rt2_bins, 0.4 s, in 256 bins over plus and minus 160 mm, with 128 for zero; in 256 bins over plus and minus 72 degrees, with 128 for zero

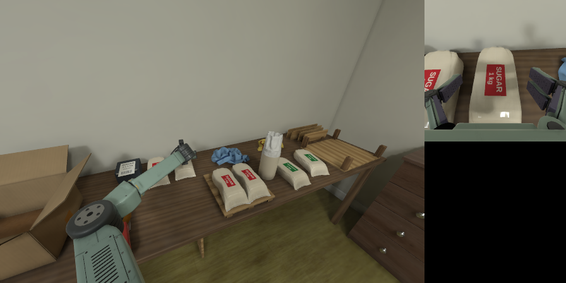R 983 -136 84, 79 -5 -61, -6 -100 0, 120. Base. Camera 241 -34 594, 81 -32 -48, -37 -93 0

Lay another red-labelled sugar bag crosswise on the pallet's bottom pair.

0 130 128 122 128 128 128 0 128 128 128
